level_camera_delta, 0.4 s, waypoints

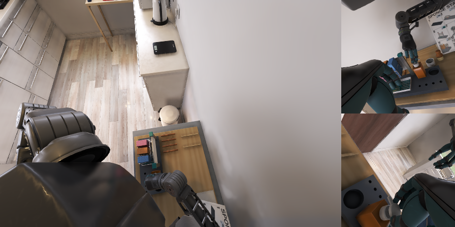R -91 729 -80, -11 96 27, -92 0 -38, 21, tips 13 27 124, 24 64 126, 6 63 125, -10 40 59. L -343 645 -129, 20 98 5, -82 20 -53, 52, tips 15 -13 125, 23 -81 126, 7 -80 125, -10 -40 66. Base. Camera 889, 0 92 39, 100 0 0

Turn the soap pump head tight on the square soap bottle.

R499501500501560499485t506525491i497485495m500490496r500502498 L500500500500500500501m500501500r500500500 B500500500
